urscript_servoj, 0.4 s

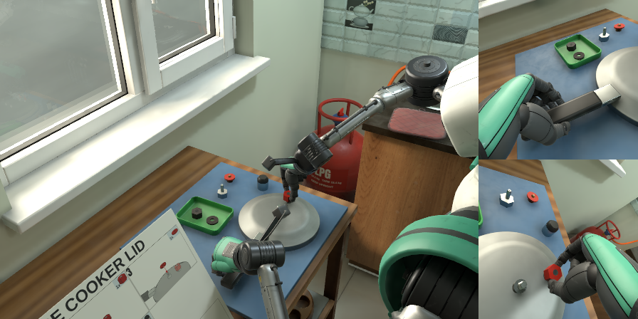R joints 107 32 -109 108 58 -88 115, 518 -101 71, 0 0 -100, 82 -58 -1, 11, tips 13 29 124, 15 64 125, 7 45 63, -10 42 56, -22 42 51. L joints 14 40 -17 128 30 -71 53, 476 147 45, 9 -40 -91, -99 -13 -4, 26, tips 15 -25 124, 21 -66 125, 4 -66 125, -12 -66 122, -28 -64 109. Torso joints 229. Base. Camera -1 690 819, 54 -62 -56, -76 -64 -3
servoj([1.8588, 0.5514, -1.9019, 1.8783, 1.0175, -1.5439, 2.0083]) # right
rq_move(227) # right
set_thumb([0.013, 0.029, 0.124]) # right
set_index([0.015, 0.064, 0.125]) # right
set_middle([0.007, 0.045, 0.063]) # right
set_ring([-0.010, 0.042, 0.056]) # right
set_little([-0.022, 0.042, 0.051]) # right
servoj([0.2363, 0.6931, -0.2914, 2.2410, 0.5292, -1.2343, 0.9232]) # left
rq_move(186) # left
set_thumb([0.015, -0.025, 0.124]) # left
set_index([0.021, -0.066, 0.125]) # left
set_middle([0.004, -0.066, 0.125]) # left
set_ring([-0.012, -0.066, 0.122]) # left
set_little([-0.028, -0.064, 0.109]) # left
set_torso([0.229])
set_base([0.000, 0.000, 0.0000])

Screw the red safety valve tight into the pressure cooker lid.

servoj([1.8477, 0.2660, -1.9252, 1.4594, 1.4268, -1.8399, 2.6168]) # right
rq_move(255) # right
set_thumb([0.020, 0.044, 0.119]) # right
set_index([0.017, 0.050, 0.121]) # right
set_ring([-0.010, 0.043, 0.055]) # right
set_little([-0.021, 0.041, 0.052]) # right
servoj([0.2371, 0.6896, -0.2961, 2.2370, 0.5276, -1.2293, 0.9222]) # left
rq_move(226) # left
set_thumb([0.016, -0.057, 0.112]) # left
set_index([0.020, -0.049, 0.120]) # left
set_middle([0.004, -0.058, 0.122]) # left
set_ring([-0.012, -0.063, 0.120]) # left
set_little([-0.027, -0.062, 0.109]) # left
set_base([0.000, 0.000, -0.0001])
